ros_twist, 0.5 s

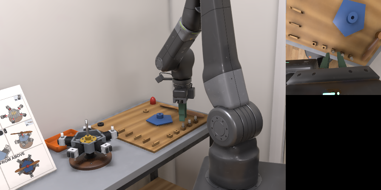R 271 -252 884, 0 0 -100, 3 -100 0, 24. Base. Camera -26 988 1424, 32 -89 -33, -94 -32 -6

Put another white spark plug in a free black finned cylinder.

twist: {linear: {x: 0.001, y: 0.001, z: -0.048}, angular: {x: 0.00, y: 0.00, z: 0.00}}
gripper: {position: 0.000}
cmd_vel: {linear: {x: 0.000, y: 0.000}, angular: {z: 0.000}}
